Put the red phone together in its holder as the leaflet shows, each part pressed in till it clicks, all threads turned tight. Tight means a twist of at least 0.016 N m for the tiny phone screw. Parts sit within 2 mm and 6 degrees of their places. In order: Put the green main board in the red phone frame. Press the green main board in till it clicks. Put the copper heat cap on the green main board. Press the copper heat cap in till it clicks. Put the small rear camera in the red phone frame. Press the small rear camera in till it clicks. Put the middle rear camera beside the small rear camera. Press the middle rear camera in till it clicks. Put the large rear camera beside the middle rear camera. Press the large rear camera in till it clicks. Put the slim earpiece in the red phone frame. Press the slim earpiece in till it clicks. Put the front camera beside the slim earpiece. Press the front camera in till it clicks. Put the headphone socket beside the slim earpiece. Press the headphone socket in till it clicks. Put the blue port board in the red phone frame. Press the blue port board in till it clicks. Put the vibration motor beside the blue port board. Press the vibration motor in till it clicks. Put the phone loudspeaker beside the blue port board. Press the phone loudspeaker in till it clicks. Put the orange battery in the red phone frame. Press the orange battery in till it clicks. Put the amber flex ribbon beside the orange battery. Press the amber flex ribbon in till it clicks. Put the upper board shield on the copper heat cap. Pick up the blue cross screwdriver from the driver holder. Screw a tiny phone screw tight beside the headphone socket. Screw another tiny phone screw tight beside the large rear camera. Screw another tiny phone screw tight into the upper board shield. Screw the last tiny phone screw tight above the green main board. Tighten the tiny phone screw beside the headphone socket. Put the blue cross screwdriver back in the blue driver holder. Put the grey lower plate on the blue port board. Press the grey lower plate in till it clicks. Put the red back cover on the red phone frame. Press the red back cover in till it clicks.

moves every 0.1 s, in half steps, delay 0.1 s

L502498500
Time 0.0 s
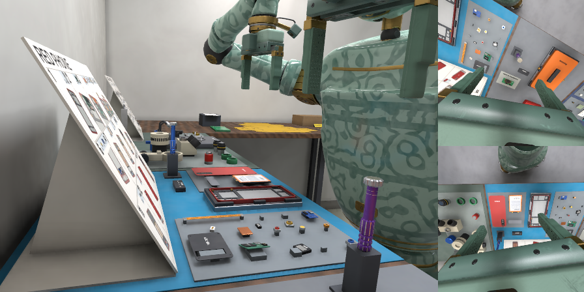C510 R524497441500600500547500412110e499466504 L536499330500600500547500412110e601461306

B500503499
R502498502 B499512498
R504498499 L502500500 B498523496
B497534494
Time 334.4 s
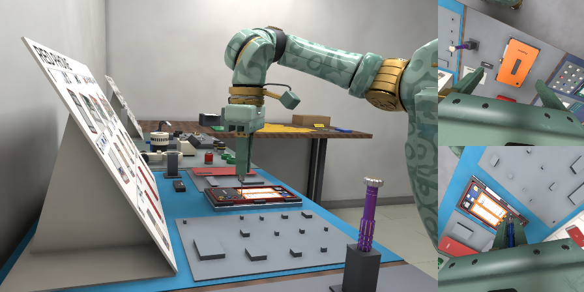C510 R514538395500600500458500409014e534467463 L559499287500600500541500409110e622461257

R500500502500574498500
R500500502500576500500
R500500502500580500500e500498500
R502502502500588500500
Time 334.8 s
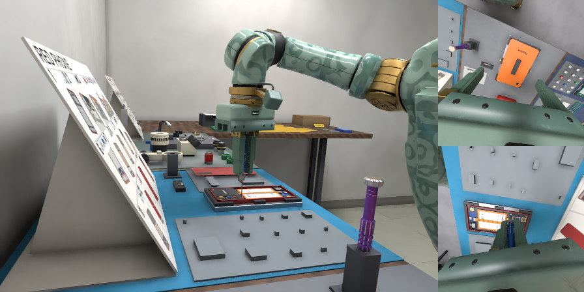C510 R514538395500600499417500445014e533469463 L559499287500600500541500409110e622461257

R502502502502598500500
R502504502502606500500
R502506502502610500500
R502506502500612500500
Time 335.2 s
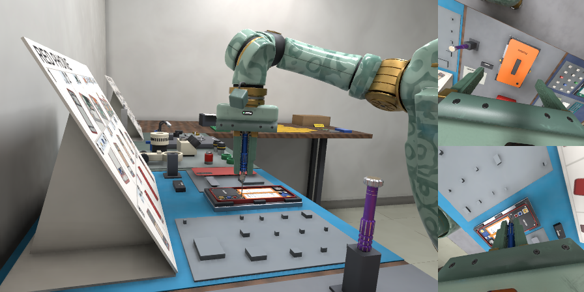C510 R514538395500600499401500513014e533470464 L559499287500600500541500409110e622462257

R502506502500614500500
R502506502500614498500
R502506502502612498500
R502506502502612498500e498506498
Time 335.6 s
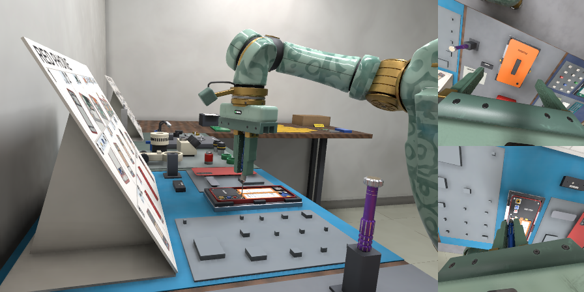C510 R514538395499600499444500583014e533473464 L559499287500600500541500409110e622462257

R504506501502614500500
R504506501500614500500
R502506502500614498500
R502506500500612498500
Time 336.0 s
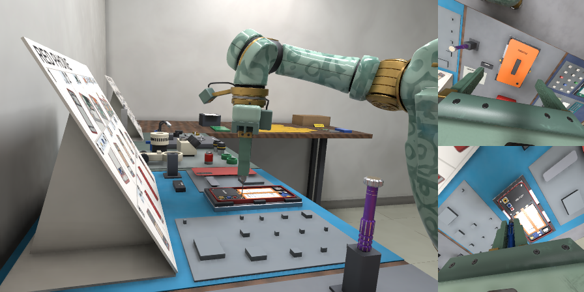C510 R514538395499600500525501597014e532475465 L559499287500600500541500409110e622461257

R502506500502612498500
R502506500500614498500
R502506500500614498500e498512502
R502506500500612498500
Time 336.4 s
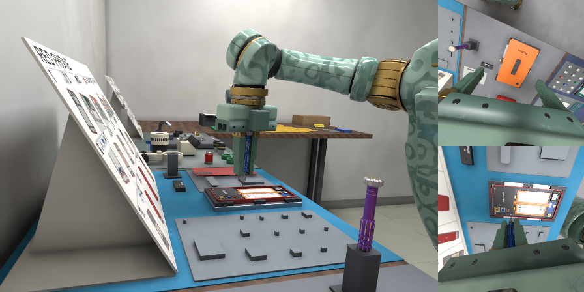C510 R514538395499600500589501545014e532478465 L559499287500600500541500409110e622462257

R502506500500604498500
R502506502500566498500
R502506502498524498500
hold
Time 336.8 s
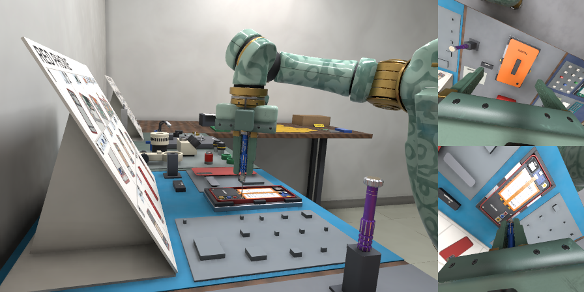C510 R514538395499600500597501477014e531480465 L559499287500600500541500409110e622461257

R502504500500500500500
hold
hold
R502506500500498498510
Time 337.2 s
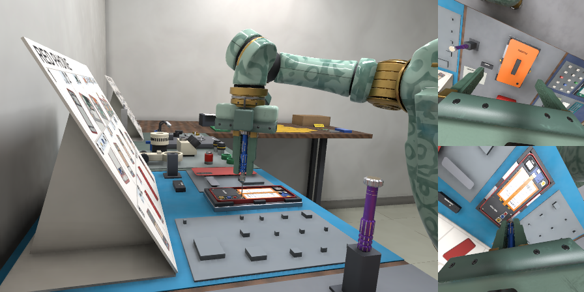C510 R514538395499600500597501475014e531480465 L559499287500600500541500409110e622462257

R502506500500498498506
hold
hold
R502504502500492500500
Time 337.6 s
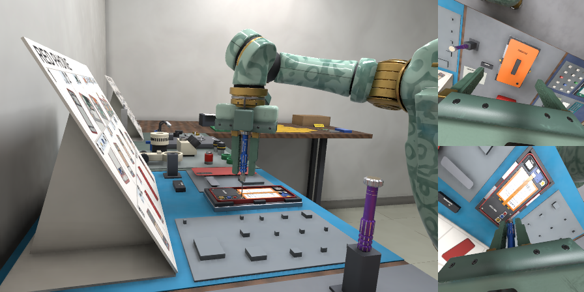C510 R514538395500600500597500475020e531480465 L559498287500600500541500409110e622461257

R502504502500450500500
R500506502500406500500
R500506502500384500500
R500506502500380500500e502486498
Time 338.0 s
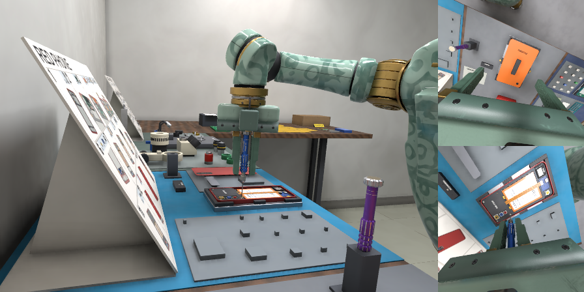C510 R514538395499600500600501509020e531479465 L559498287500600500541500409110e622461257

R500506502500378500500
R502506502500378500500
R502506502502380500500
R500506502502380500500
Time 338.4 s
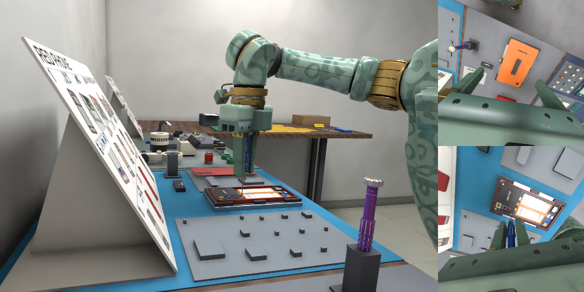C510 R514538395500600499556501583020e532476465 L559498287500600500541500409110e622462257

R500506502500378500500e504482497
R500506502500378500500
R500506502500380500500
R500506500500380500500
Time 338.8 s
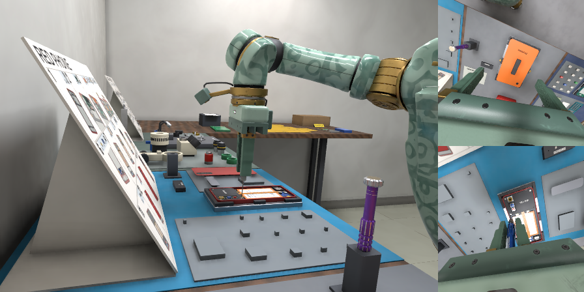C510 R514538395499600500471500596020e533473464 L559498287500600500541500409110e622461257

R500506500500378500500
R502506502500378500500
R502506502500380500500
R500506502502380500500
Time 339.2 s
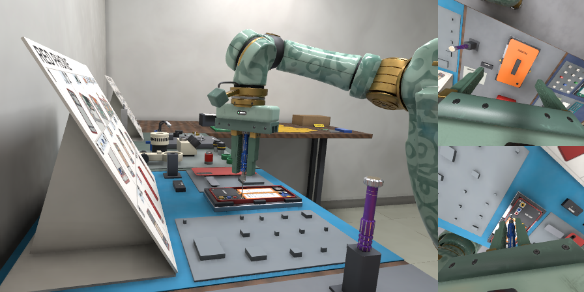C510 R514538395499600499408500539020e533471464 L559498287500600500541500409110e622461257

R500506500502378500500
R500506500500378498500e501486496
R500506502500380498500
R500506502500380500500
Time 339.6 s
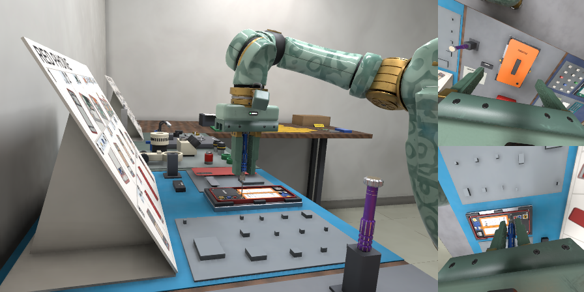C510 R514538395500600500412500453020e533469463 L559498287500600500541500409110e622461257

R502506500500378500500
R502506500500378500500
R502506502500380500500
R500506502500388500500
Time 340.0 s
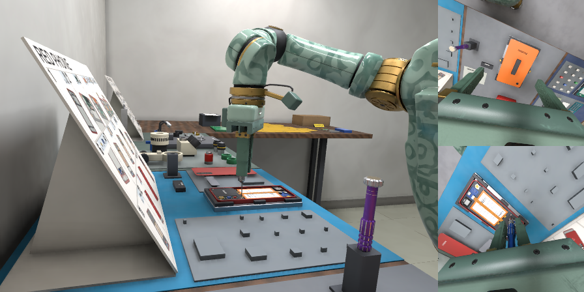C510 R514538395500600499480499402020e534467463 L559498287500600500541500409110e622461257

R500506502502428500500
R500506500502472500500
hold
R502506502
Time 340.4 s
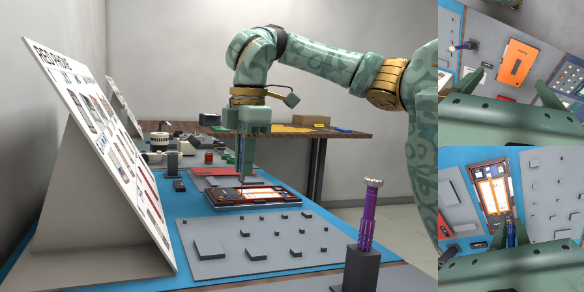C510 R514538395500600500533500406020e534466462 L559498287500600500541500409110e622461257

R502506502500498500481
hold
R500506502
hold
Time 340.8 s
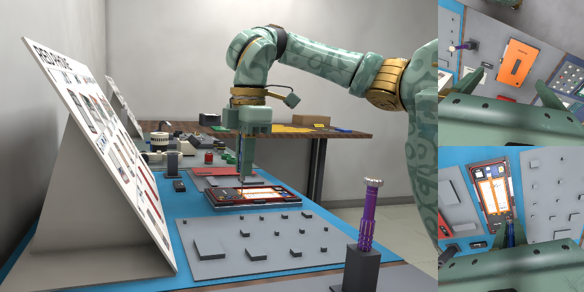C510 R514538395499600500533500406014e534466462 L559498287500600500541500409110e622461257

R500506502500508498500
R500506502500548498500e500500498
R500506502500592500500
R500506502502612500500
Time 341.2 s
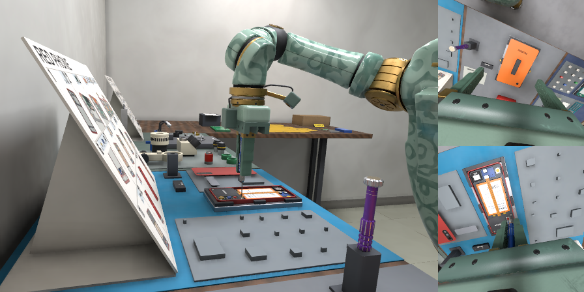C510 R514538395500600499519499402014e534466462 L559498287500600500541500409110e622461257

R500506502502618500500
R500506502500618500500
R501506504500618500500
R501506504500618500500
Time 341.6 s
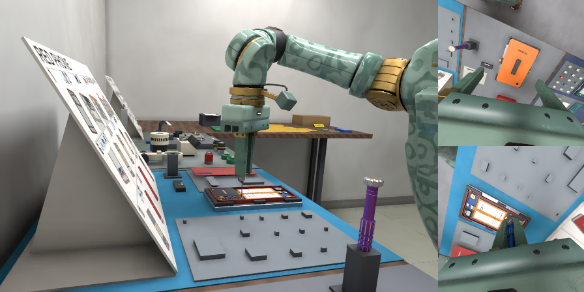C510 R514538395500600499438500422014e533468463 L559499286500600500541500409110e622461257

R501506504502618500500e498506500
R501506504502618500500
R501506504502620500500
R501506504502620500500
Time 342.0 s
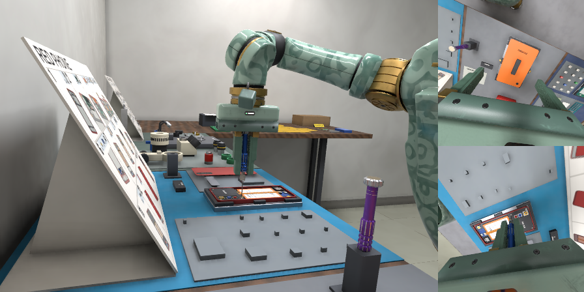C510 R514538395500600499400500498014e533470464 L559499286500600500541500409110e622461257

R501506504502618498500
R502506502502618498500
R502506502502618500500e498506500
R502506502502618500500
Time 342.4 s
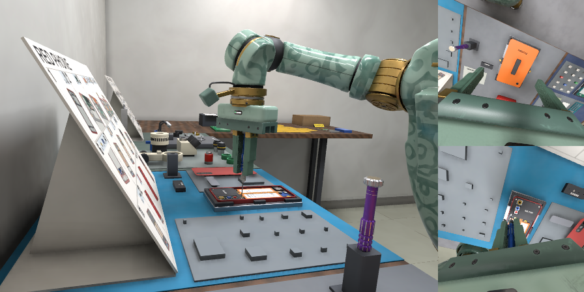C510 R514538395500600499436501577014e533473464 L559498287500600500541500409110e622461257

R502506502502618498500
R502506502502618498500
R502506502500618498500
R502506502500618500500
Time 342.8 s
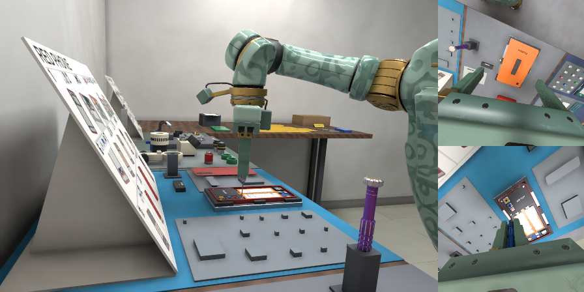C510 R514538395500600500519500598014e532475464 L559498287500600500541500409110e622461257

R502506502500618498500
R502506502500618498500e498512500
R502506500500618498500
R502506500502618498500
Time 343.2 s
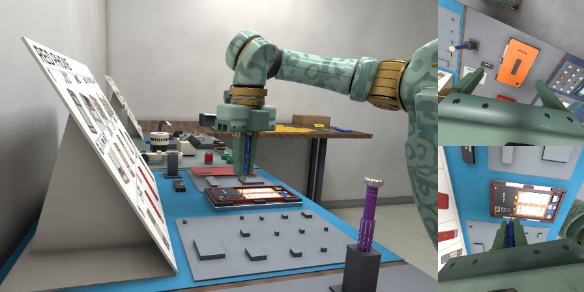C510 R514538395499600499588501548014e532478465 L559498287500600500541500409110e622461257

R502506500500610498500
R502506502500570500500
hold
R500506500500504498500
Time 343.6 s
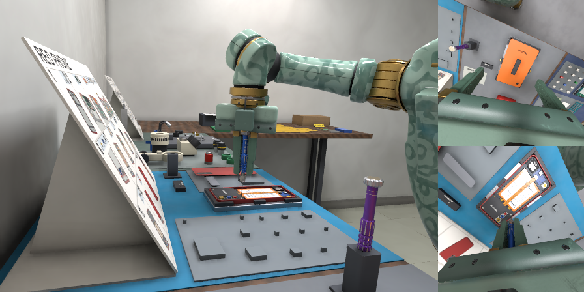C510 R514538395499600500597501477014e531480465 L559498287500600500541500409110e622462257

hold
hold
R502506500500498500510
R502506502500498500506
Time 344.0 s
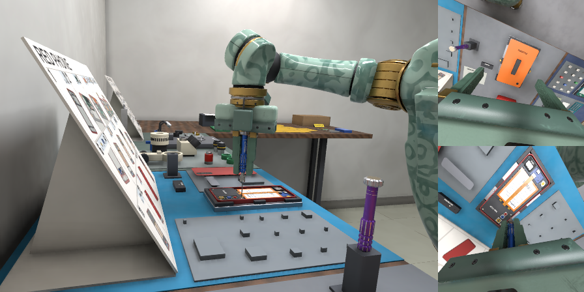C510 R514538395500600500597500474014e531480465 L559498287500600500541500409110e622461257

hold
hold
R500506500500490500500
R500506500500450500500
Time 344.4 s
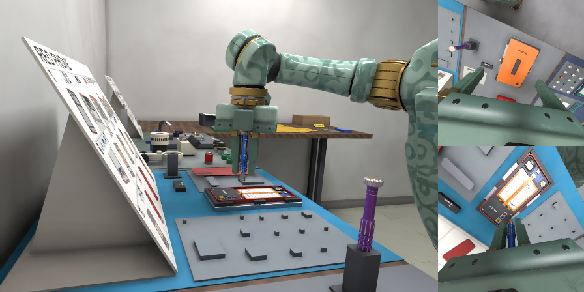C510 R514538395500600500597500475020e531480465 L559498287500600500541500409110e622462257

R502506502500406500500
R502506502500384500500e502484498
R500506502500380500500
R500506502500378500500
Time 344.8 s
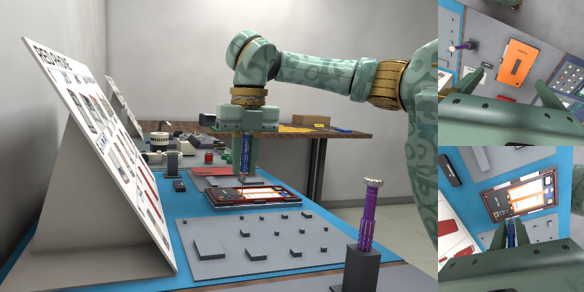C510 R514538395499600500595501531020e532478465 L559498287500600500541500409110e622462257

R500506502502378500500
R502506502502380500500
R502506502500380500500e504482497
R500506502500378500500
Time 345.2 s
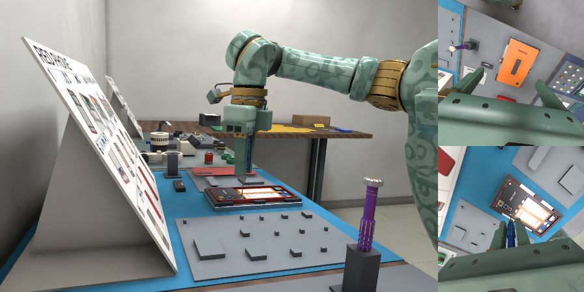C510 R514538395500600500537500593020e532476465 L559498287500600500541500409110e622462257

R500506502500378500500
R500506500500378500500
R500506500500380500500
R500506502502380500500
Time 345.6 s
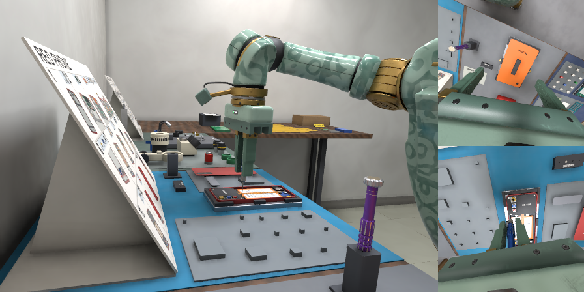C510 R514538395499600499451500587020e533472464 L559499287500600500541500409110e622461257

R500506502502378500500
R500506500500378500500
R502506500500380498500
R502506502500380498500e501488496
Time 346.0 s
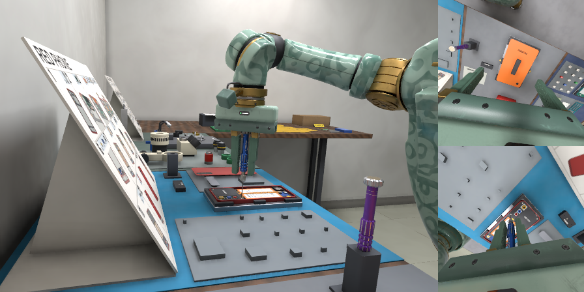C510 R514538395499600500402499517020e533471464 L559498287500600500541500409110e622461257

R500506502500378500500
R500506502500378500500
R500506500500380500500
R502506500500380500500
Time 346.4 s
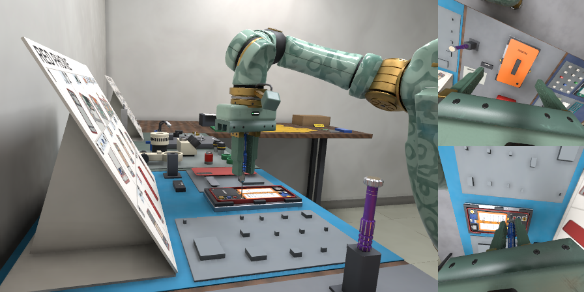C510 R514538396500600499424499435020e533468463 L559498287500600500541500409110e622461257

R502506500500378500500
R502506502502378500500
R500506502502388500500e501490492
R500506502500428500500
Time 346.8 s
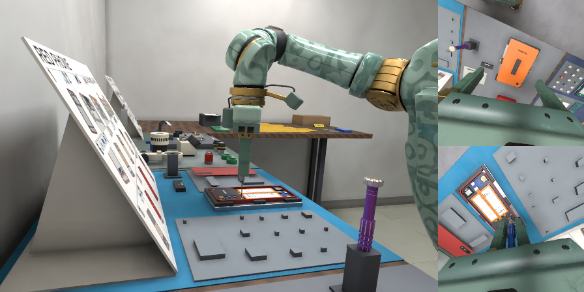C510 R514538395500600500502500400020e534467463 L559498287500600500541500409110e622461257

hold
hold
hold
R502506500502498498481
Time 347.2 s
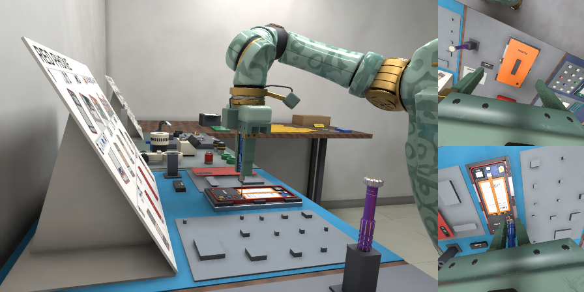C510 R514538396499600499533500405020e534466463 L559498287500600500541500409110e622461257

hold
R500506500500498500500
R500506502
R500506502500506500500
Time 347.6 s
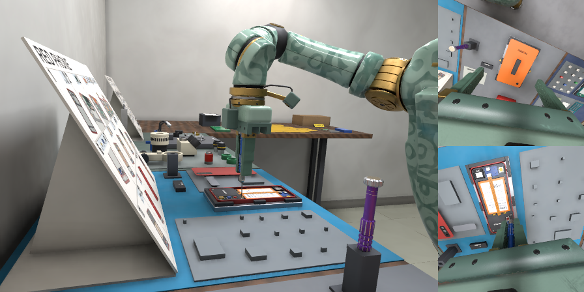C510 R514538395500600500533500406013e534466462 L559498287500600500541500409110e622461257

R500506502500548500500
R500506502500592500500
R500506502500612500500
R498506502500618500500e496508501
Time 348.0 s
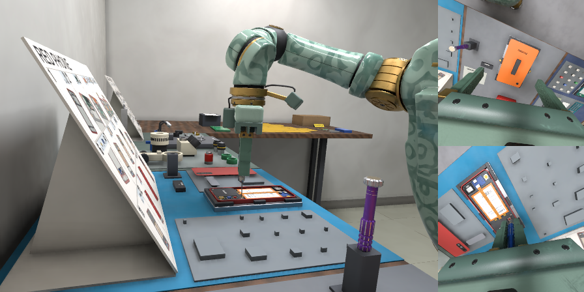C510 R514538395500600499488499401013e534467463 L559498287500600500541500409110e622461257

R498506502502618500500
R498506502502618500500
R498506502502618500500
R500506502500618500500
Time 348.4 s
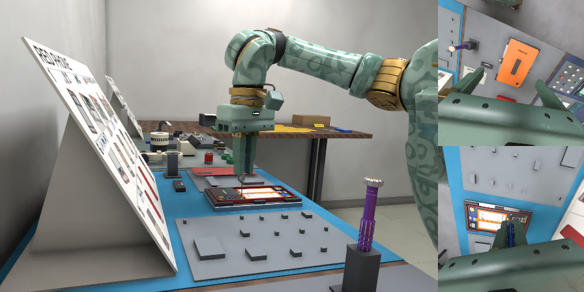C510 R514538395500600499416500446013e533468463 L559498286500600500541500409110e622461257

R500506502502618502500e498506502
R501506504502618502500
R501506504502618500500
R501506504502620500500
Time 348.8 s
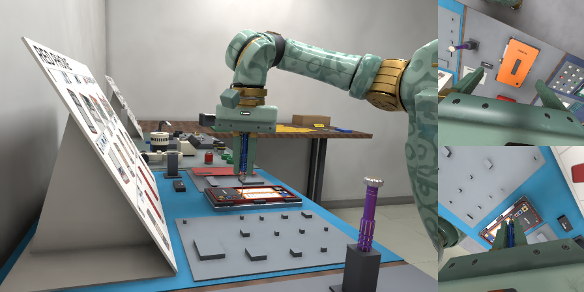C510 R514538395500600499405500531013e533470464 L559499286500600500541500409110e622462257

R501506504502620500500
R503506504502618500500e498508500
R503506504502618500500
R502506502502618498500
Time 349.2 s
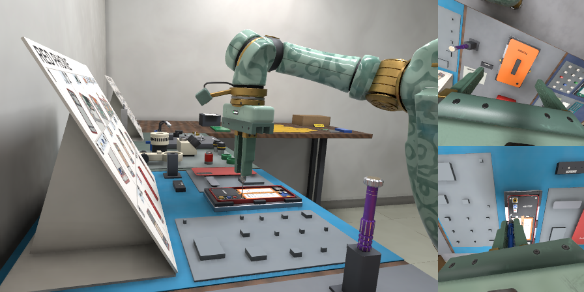C510 R514538395499600499464500593013e533473464 L559498287500600500541500409110e622461257

R502506502502618498500
R502506502502618498500
R502506502500618500500
R502506502500618500500e498512502
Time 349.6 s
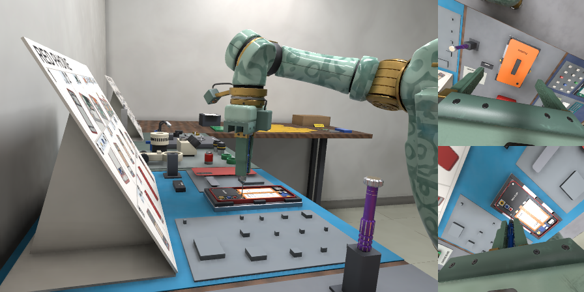C510 R514538395499600500549500587013e532475464 L559499287500600500541500409110e622461257

R502506502500618498500
R502506502500618498500
R502506502500618498500
R502506500500610498500
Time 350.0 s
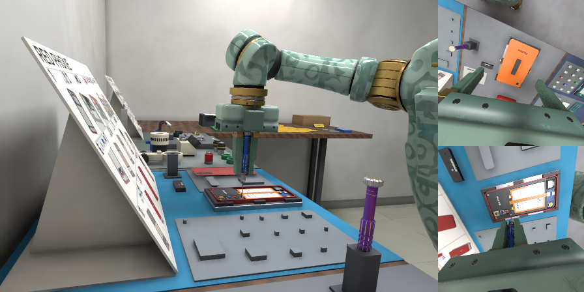C510 R514538395499600500599501517013e532478465 L559499287500600500541500409110e622461257

R500506500500570498500
hold
R500506500500504500500
hold
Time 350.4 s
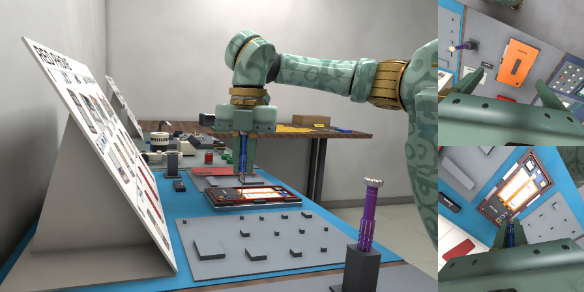C510 R514538396500600500597500475013e531481465 L559498287500600500541500409110e622461257

hold
R502506500500498500510
R502506500500498500506
R500506502500490500500
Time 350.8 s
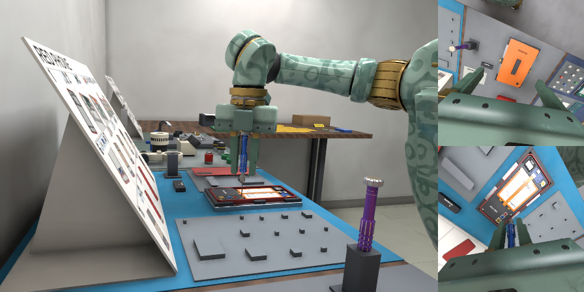C510 R514538395500600500597500475023e531481465 L559498287500600500541500409110e622461257

R500506502500450500500e502490502
R502506502500406500500
R502506502500384500500
R502506502500380498500
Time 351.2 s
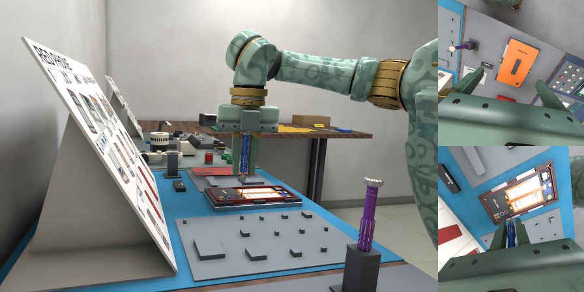C510 R514538395499600500598501520019e532479465 L559498287500600500541500409110e622461257

R500506500500378500500
R500506500500378500500
R500506502500380500500e501484494
R500506502500380500500
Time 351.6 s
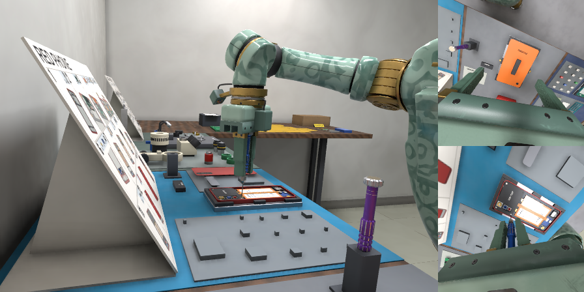C510 R514538395500600499546501589019e532476465 L559498287500600500541500409110e622461257

R502506502500378500500
R502506502500378500500
R500506502500380500500
R500506500500380500500
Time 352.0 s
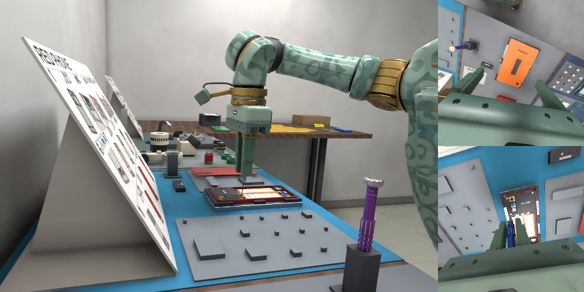C510 R514538396500600499461501592019e532473464 L559498287500600500541500409110e622461257

R500506500500378500500e501486492
R500506502500378500500
R500506502500380500500
R502506500500380500500
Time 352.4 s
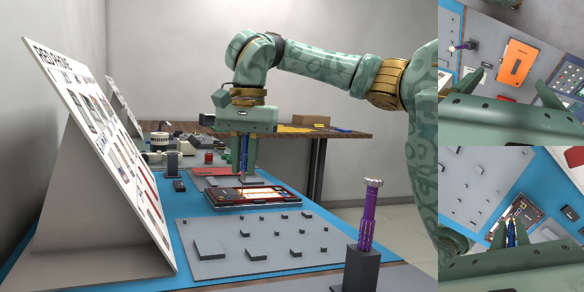C510 R514538395500600499404500528019e533471464 L559498287500600500541500409110e622461257

R500506500500378500500
R500506502500378500500
R500506502500380500500e501488496
R502506502500380500500
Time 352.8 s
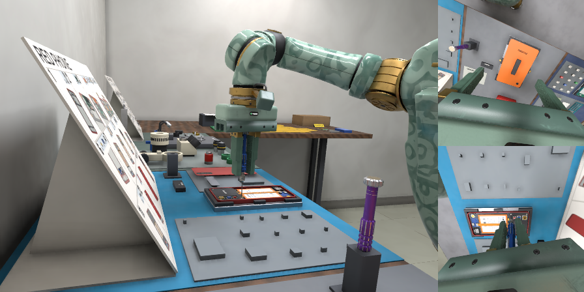C510 R514538395500600499417499444019e533469463 L559498287500600500541500409110e622461257

R502506500500378500500
R502506500502378500500
R500506500502380500500
R500506502500388500500
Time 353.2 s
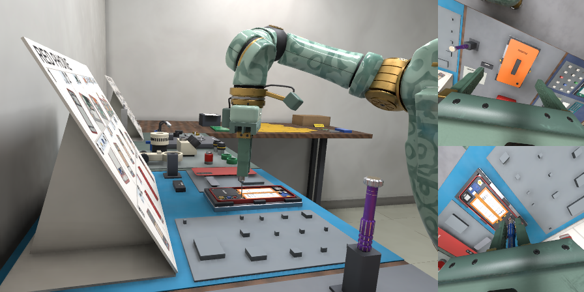C510 R514538395500600500491500400019e534467463 L559498287500600500541500409110e622461257

R500506502500428500500
R502506502500472500500
hold
hold
